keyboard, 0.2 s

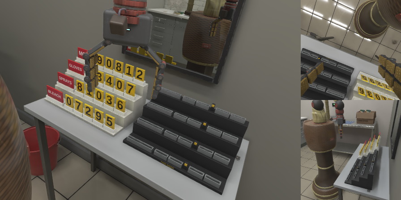R -33 229 430, 1 100 -1, -100 1 8, 132. Base. Camera 1272, 7 49 87, 99 -13 0

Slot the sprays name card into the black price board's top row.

> a26 f7 w38 q6
